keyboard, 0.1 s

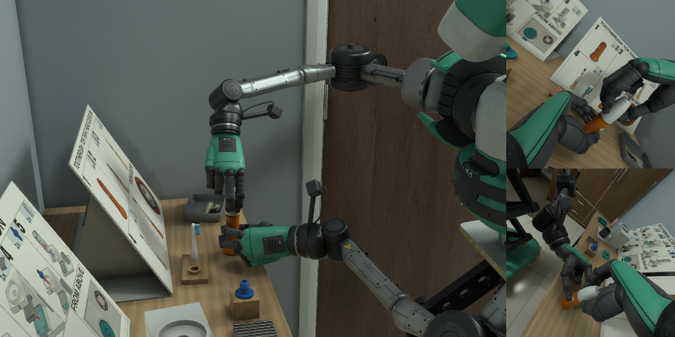R -43 450 1049, -4 100 1, 9 1 -100, 19, tips 15 26 124, 24 61 125, 6 61 125, -10 41 57, -21 40 52. L -43 506 1044, -55 21 81, 82 -1 57, 20, tips 13 -27 124, 22 -62 125, 4 -62 125, -10 -43 56, -22 -42 51. Base. Camera 562, 0 34 94, 100 1 0

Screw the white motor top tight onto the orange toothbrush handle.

R> a1 k1 e10 x15 L> x15
